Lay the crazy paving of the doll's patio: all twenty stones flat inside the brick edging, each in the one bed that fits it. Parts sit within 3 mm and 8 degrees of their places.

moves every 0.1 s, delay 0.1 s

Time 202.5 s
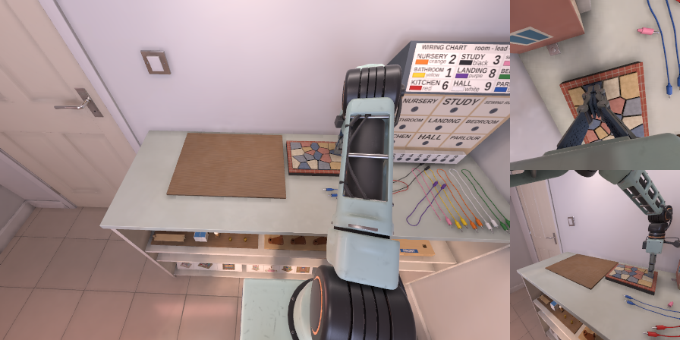C552 R592665408500600500496500400000e557557338

R501502503
R501502503
hold
hold
R500502501
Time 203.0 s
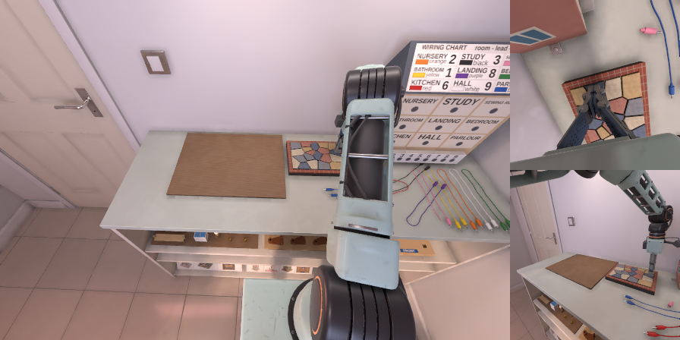C552 R593665410500600501496501400000e557558338

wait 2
R500496500
R500492500500500500540
R500488500500500500540
R500487500500500500540
R500490500500500500540
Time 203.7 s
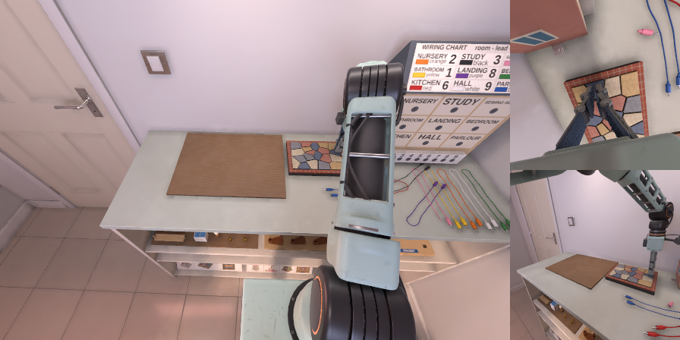C552 R593661409500600501496501400018e556555337

R500495500500500500540
R500498500500500500540
R500499500500500500530
hold
hold
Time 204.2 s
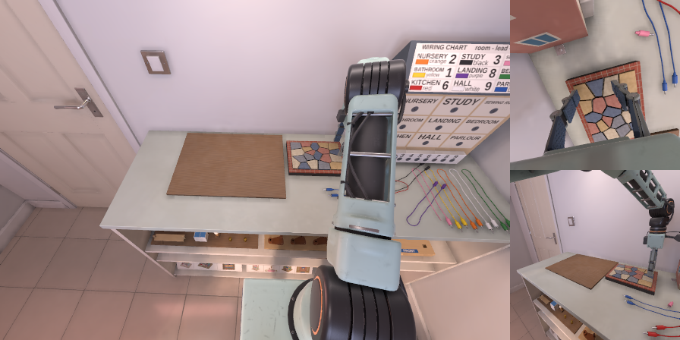C552 R593659409500600501496501400076e556554337

hold
R499498500500500500540
R499496499500500500540
R496490496500500500540
R494484493500500500540
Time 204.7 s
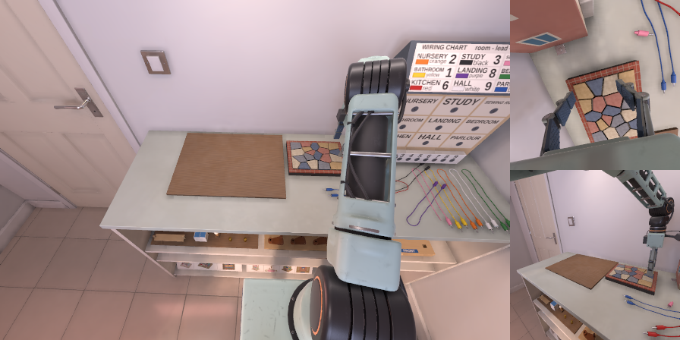C552 R592657409500600501496501400107e555552336

R491478491500500500531
R490475490
R491476490
R493482491
R496488495499500500500
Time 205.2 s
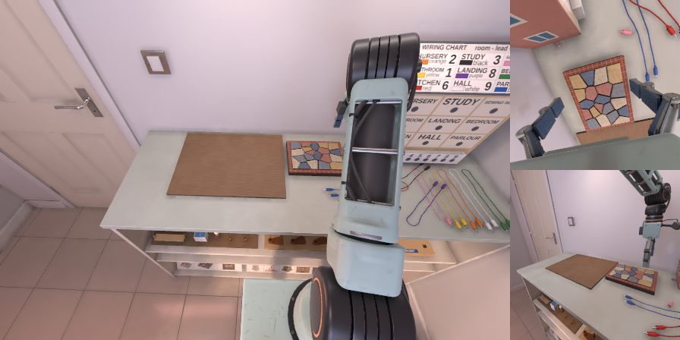C552 R588646404501600502496502400138e552543331

R498494498
hold
hold
hold
hold
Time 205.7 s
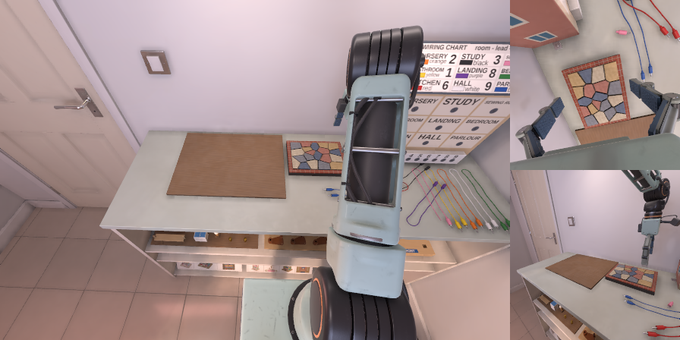C552 R587644403501600501496501400138e551540330

hold
hold
hold
hold
hold
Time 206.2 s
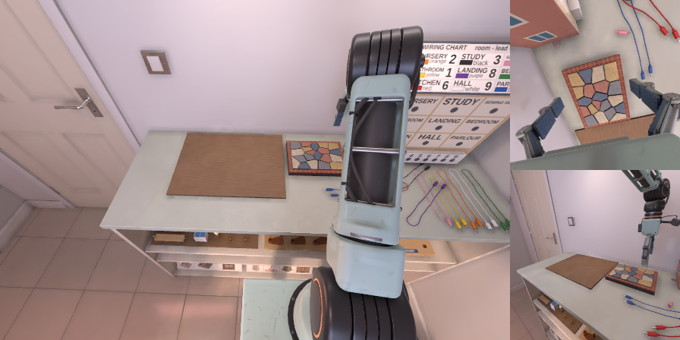C552 R587644403500600501496501400138e551540330

done
